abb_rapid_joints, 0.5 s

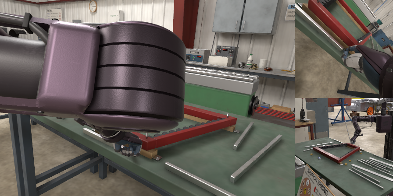R joints 90 24 -116 115 37 -55 84, 452 34 12, 0 0 -100, 86 51 0, 0, tips 27 66 79, 24 93 102, 4 34 54, -9 31 49, -19 32 46. Torso joints 654. Base. Camera 300 -436 335, 39 88 -27, 92 -39 7
MoveAbsJ [89.8,23.8,-116.4,115.2,37.0,-55.5,84.2], vmax, fine, tool0;
g_MoveTo 0.0;
Set_thumb [27.1,66.0,78.9];
Set_index [24.3,92.6,102.0];
Set_middle [4.4,33.8,53.8];
Set_ring [-8.5,31.4,49.4];
Set_little [-18.7,31.6,46.1];
Set_torso [653.7];
Set_base [0.0,0.0,0.0];

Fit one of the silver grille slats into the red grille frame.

MoveAbsJ [88.6,20.1,-115.0,115.6,36.6,-59.2,86.5], vmax, fine, tool0;
Set_thumb [27.0,66.0,78.9];
Set_index [24.3,92.4,102.1];
Set_middle [4.5,33.8,53.7];
Set_ring [-8.3,31.6,50.0];
Set_little [-18.2,31.1,46.9];
Set_base [0.1,0.0,0.0];
